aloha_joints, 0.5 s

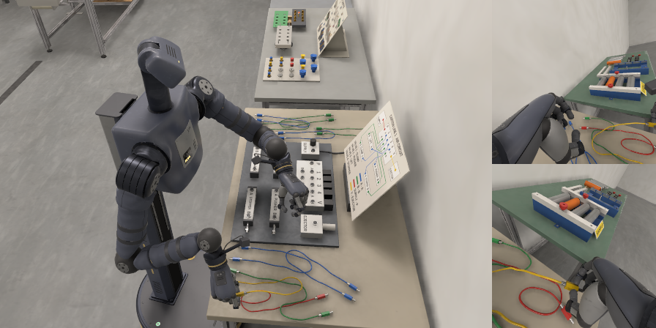R joints -15 13 1 136 -11 -98 78, 373 -304 72, 22 24 -95, 35 -92 -15, 2, tips 18 36 106, 18 59 107, 6 45 62, -10 42 56, -22 41 51. L joints 42 19 -49 116 37 -66 42, 484 -84 245, 2 -49 -87, -82 49 -29, 11, tips 17 -28 106, 18 -66 108, 6 -44 74, -10 -40 66, -21 -39 60. Torso joints 748. Base. Camera 649 -961 1250, -24 71 -66, 96 29 -4
[0.733, 0.326, -0.858, 2.028, 0.648, -1.151, 0.726, 0.12, 0.017, -0.028, 0.106, 0.018, -0.066, 0.108, 0.006, -0.044, 0.074, -0.010, -0.040, 0.066, -0.021, -0.039, 0.060, -0.270, 0.233, 0.019, 2.368, -0.184, -1.709, 1.355, 0.02, 0.018, 0.036, 0.106, 0.018, 0.059, 0.107, 0.006, 0.045, 0.062, -0.010, 0.042, 0.056, -0.022, 0.041, 0.051, 0.748, 0.000, 0.000, 0.000]

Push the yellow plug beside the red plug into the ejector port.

[0.734, 0.326, -0.857, 2.024, 0.651, -1.150, 0.723, 0.12, 0.017, -0.028, 0.106, 0.017, -0.066, 0.108, 0.006, -0.043, 0.075, -0.010, -0.040, 0.067, -0.021, -0.039, 0.060, -0.294, 0.248, 0.046, 2.305, 0.259, -1.257, 1.252, 0.00, 0.019, 0.043, 0.102, 0.020, 0.053, 0.105, 0.006, 0.046, 0.062, -0.011, 0.042, 0.056, -0.021, 0.041, 0.051, 0.748, 0.000, 0.000, 0.000]
